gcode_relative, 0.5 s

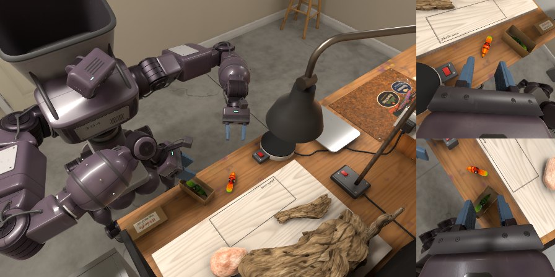R 594 136 163, 34 58 -74, 90 -42 9, 44. L 549 358 116, 67 -53 -53, -62 -79 1, 42. Camera 1031 -67 882, -54 34 -77, 57 82 -3

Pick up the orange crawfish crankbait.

T1 G91 G1 X8.9 Y-7.1 Z33.5 A1.4 B-5.5 C17.8 S44.1
T2 G91 G1 X52.9 Y-36.3 Z-16.5 A8.3 B9.2 C-9.0 S42.4
